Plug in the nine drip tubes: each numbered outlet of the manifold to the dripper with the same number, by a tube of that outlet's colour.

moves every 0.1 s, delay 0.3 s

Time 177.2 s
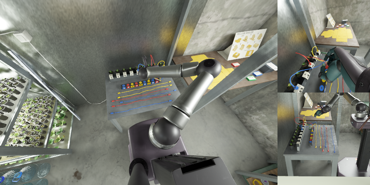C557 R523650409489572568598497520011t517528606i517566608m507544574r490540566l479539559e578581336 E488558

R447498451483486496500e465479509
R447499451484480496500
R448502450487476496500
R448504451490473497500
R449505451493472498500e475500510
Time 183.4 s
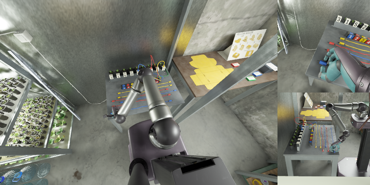C557 R435714333461592495489500599011t517528606i518566607m507544574r490540566l479539559e507615360 E488558

Ri501495500
Ri500495500
Rt499500500i499500500
R501502499t499501499i500498499r500500499l500500499
Rt500505497i501495497m500500497r500500497l501500498
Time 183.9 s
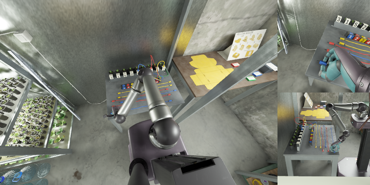C557 R435714333461592496489500599004t518533606i519560608m507544574r490540566l479539559e507615360 E488558

Rt500508496i501492496l501500497
Rt500507497m500500497r500500497
Rt500507497i501492497m500500497r500500497l501500497
Rm500500497
Rm500500497r500500497l500500498
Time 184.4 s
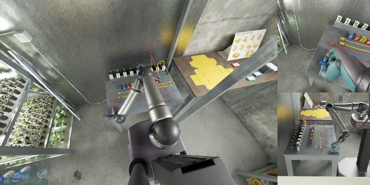C557 R435714333461592496489500599001t518534605i519558606m507544572r490540563l479539558e507615360 E488558

Rm500500497r500500497l500500498
hold
Rm500500497r499501498l500501498
R501499499
R501496499
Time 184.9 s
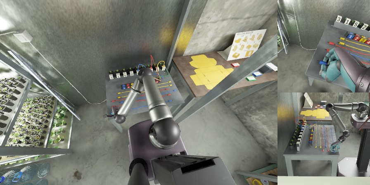C557 R435714333461592496489500599001t518535605i519558607m507544567r491540559l479539554e507615360 E488558

R501492499m500501498r500501499l500501499
R501489499t500505498i501493497
R501490500t500503499i501495498r500501499l500501499
R501493499t500502500i500496499r500501499l500501499
Ri501496498l500501500
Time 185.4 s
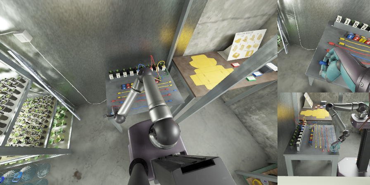C557 R435713332461592495489500599001t518535605i518558607m507544563r490541557l479540552e508615360 E488558

Rr500501500
Rt501503498m500500501
R501499500
hold
hold
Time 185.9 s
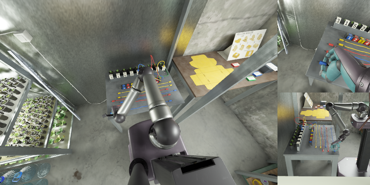C557 R435711332461592495489500599002t518534606i519558608m507545563r490542556l478542551e508613360 E488558

R500488503t500506497i501493497m500500501r500500501l501499501
R499476507500501499500t501511495i502489494
R498459512502504497500t501513494i502488493m499500500r499500500e507467500
R499448516503508494500t501514493i502487493m500500499l500501499
R502441520505512489500r500501499
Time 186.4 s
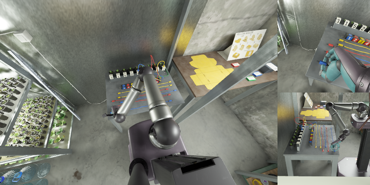C557 R435710333461592495489500599002t518534606i519557608m507545564r490543557l478541552e508612360 E488558

R506438525507515484500m500500499r500501499
R512442528507517479500t503517490i501484490e490449485
R517448532507517475500t504520488i501482488r500500499e491456485
R524458538505516473500t504522486i502480486e497465487
R530466543504513471500t504524483i505478483e501471490
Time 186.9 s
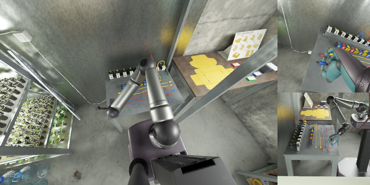C557 R436689341473596505502495600001t517535606i522556608m506545563r490543556l478542551e509595358 E488558

R537477548502509471500t504526481i506476481
R542486551501506470500
R545495552499503470500t503523485i505478484m500500499
R546501552498502471500
R547505552497502471500t504526482i506476481e505504503
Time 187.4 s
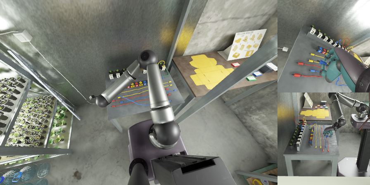C557 R448674358512599512517486598000t518536606i519557608m506545563r490543556l478542551e508580353 E488558

R548509551497502471500t504527480i506475479e502510505
R549512550497500471500e500514506
R549514549496498471500e499516506
R549515547495494471500
R548516546494491472500
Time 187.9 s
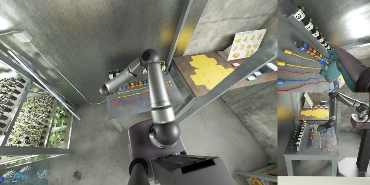C557 R466675376547588508514484598000t518536606i519557608m506545562r490543556l478542551e511579353 E488558

R548516543494487472500
R547516541495485473500
R549516540496483474500
R550517540497482476500
R552518539498484480500e512513506
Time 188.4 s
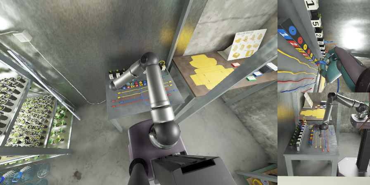C557 R489680397579561508498490599000t518536606i519557608m506545562r490543556l478542551e510584355 E488558

R551519536498486484500e516514507
R544521528499491490500
R533521520
R520520511500497498500
R511516506t504523484i506477482l500500499
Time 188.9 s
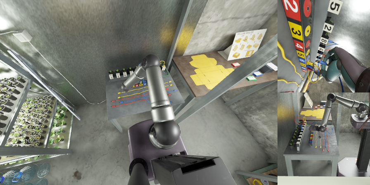C557 R509687413590536524475499597000t518536606i519557608m506545562r490543556l478542551e513589357 E488558

R505512502t503519488i504480486m500501498r500501498l500501498
R503507501t502515491i503484490
R501505499t502512493i503487492m500501499
R501504499m500500501l500499501
Rr500500501
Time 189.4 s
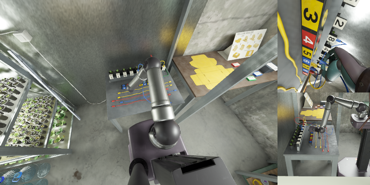C557 R516694417591533527472500596000t519536606i519557608m506545561r490544555l478543550e516595359 E488558

hold
hold
hold
hold
hold
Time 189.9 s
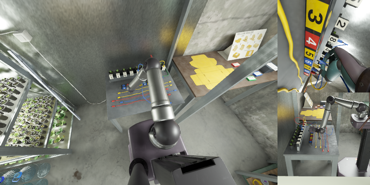C557 R516695417590533527472500596001t520535606i518557608m506546562r490544555l477542550e515596359 E488558

hold
R500501499498500499500
R499503500496500497500
R499505500
R500505500
R501505499
R501505498
R501506498t500513494m500500501
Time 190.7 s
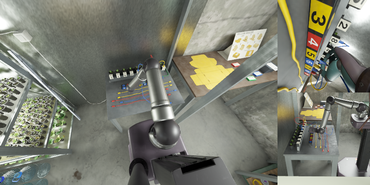C557 R516696417591532526472504596001t520535606i518557608m506546562r490544555l477542550e515597359 E488558

R500506498
R501507498t500516492i503484490
R501507498t501519490i504481487
Rt503521487i505479484
Rt503523485i505477481
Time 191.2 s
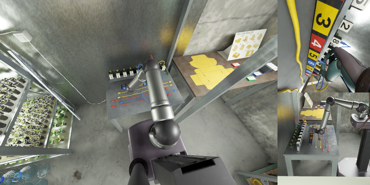C557 R516698417591532526472504596001t519535606i518557608m506546562r490544555l477542550e514599360 E488558

R501504497t504525483i506475479
Rt504526482i507474478
hold
hold
R502504496503500502500
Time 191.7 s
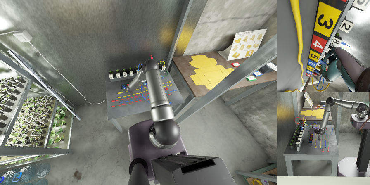C557 R516699417591532526472504596001t518536606i518557608m506546562r490544555l477542550e514600360 E488558

R502505496505500505500
R502507495505500505500
R502509495
R502512495501500501500
R502514494
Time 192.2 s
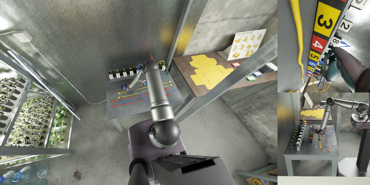C557 R516699417591532527472501596000t518536606i518557608m506546562r490544555l477542550e514600360 E488558

R502515494t505526481
R502516493
hold
hold
hold
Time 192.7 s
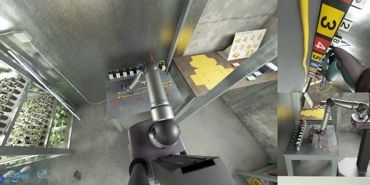C557 R516701417590534528472496596000t516538605i518559608m506546562r490544555l477542550e514602361 E488558

hold
R501504498t504513492i503483491e504504501
R500499500t501500500i500499500e503498500
R500497501t500498500i499502500e503497500
R499497500t500496500i499504500
R490492496t501492502i499506499m500499503r500499502l500499501
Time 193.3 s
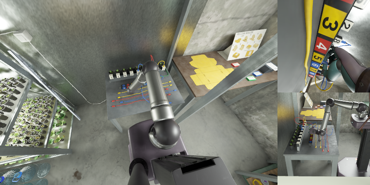C557 R516701417590534528472496596000t514538605i519559608m506546562r490544555l477542550e514603361 E488558

R479486491t503491502i500506499m500498507r500498506l501498505
R468474484501500502500t503494501i500503500m500498507r500498504l501499504
R466463478502500504500t502498500m500499507r500498506l501499506
R480452472504501508500t501501500i500499500m500500505r500500504e504460492
R500446467506501511500t501501500l501499504
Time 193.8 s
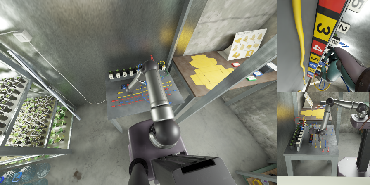C557 R514700416590534527472497596010t515530606i517566608m506544566r490542557l478541552e513601360 E488558

R525449464507501514500m500500502r500500502
R542457461508500515500r500499503
R554468459506500516500r500499501l500500501
R559476458504500516500r500499501e552459481
R561483457501500515500e554463478
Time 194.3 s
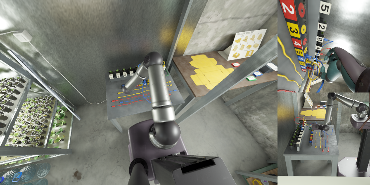C557 R509681404585543530473487595011t517528606i518566608m506543574r490541564l479539559e516585356 E488558

R562488457498500514500e555465474
R562493457497499513500e553468471
R563496457495499513500e553470467
R562499457493499513500e552471462
R562502457491500512500e550471457
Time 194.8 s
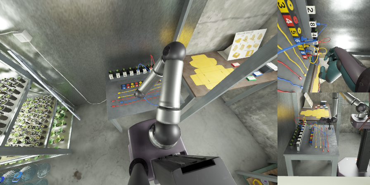C557 R528673389575558533476478594011t517528606i518566608m506543574r490540566l479539560e536567348 E488558

R561507457488500511500
R560512458486500511500
R558518459484500510500
R555525461485501509500
R547532466487501507500e540509478
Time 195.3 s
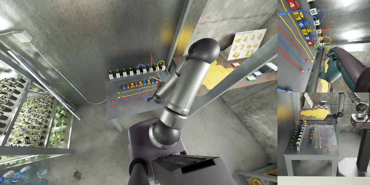C557 R554674370562574526479484596011t517528606i518566608m506543574r490540566l479539560e556555332 E488558

R538535473491501505500
R525532482
R514526489
R507518494499500500500
R503512497
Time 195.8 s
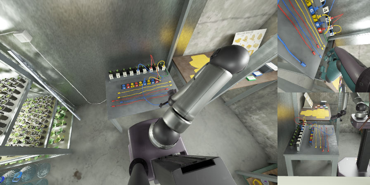C557 R573686356553584512480499598011t517528606i518566608m506543574r490540566l479539560e571554319 E488558

R501507499
R500505499
hold
hold
hold
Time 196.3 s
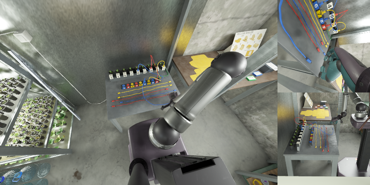C557 R576692353553584510480500598011t517528606i518566608m506543574r490540566l479539560e577561321 E488558

hold
hold
hold
hold
R498500499
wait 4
R499510501500499500500
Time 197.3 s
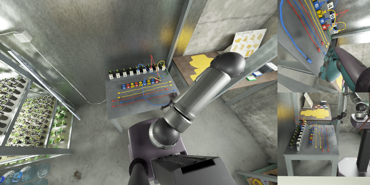C557 R576693353553584510480500598011t517528606i518566608m506543574r490540566l479539560e578562322 E488558

R498520502
R498532504500498500500e515538517
R498537504501497500500e517544517
R498537503e515544516
R498533502e511538514
R498526501500499499500e507531511
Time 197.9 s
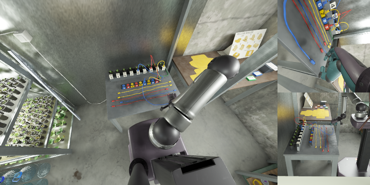C557 R575700354553584511479500598011t517528606i518566608m506543574r490540566l479539560e580568325 E488558

R499520500500499499500
R499514499
R500510499
R500506500
hold
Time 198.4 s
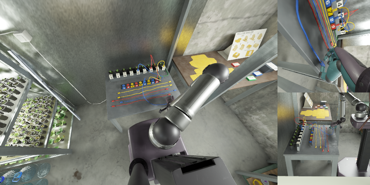C557 R574711355553584513477500597011t517528606i518566608m506543574r490540566l479539560e584582330 E488558

hold
hold
R499501499t500504501i500496501
hold
hold
R500501498t501503500i501495500
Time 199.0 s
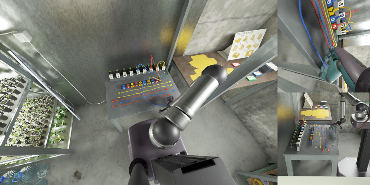C557 R575713356553584513476500597011t517528606i518566607m506543574r490540566l479539560e585585331 E488558

hold
Rt501498500i501495500
Ri500496501
Rt500496500i500496501
R500499498i500496501
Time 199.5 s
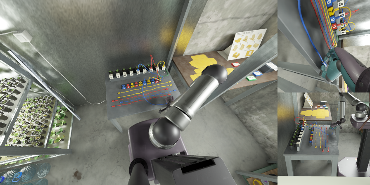C557 R575713356553584513476500597003t517533606i518561607m506543574r490540566l479539560e585585331 E488558

R500496497i500495500
R500493497
R500490498
R500490499t501504498i501498498l500500499
R500492500t501508497i501495496m500500497r500500497l500500497
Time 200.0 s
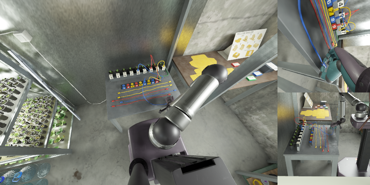C557 R575712355553584513476500597005t517529606i519555608m506543574r490540566l479539560e585584331 E488558

Rt501510496i502492495l501500497
Rm500500497r500500497
Rt500508496i502489494m500500497r500500497l501501498
Rm500500497l501500498
Rm500500497r500500497l500500498
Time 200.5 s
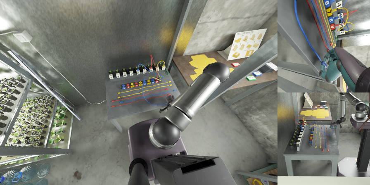C557 R575709355553584513476500597002t518533606i519556608m506543571r490540563l479539557e584581330 E488558

Rm500500497r500500497l500500498
hold
Rm500500497r499501498l500501498
hold
R499493499t502514492i501482488m500501498l500501499
R499482500500500501500t503523485i503475480r500502499
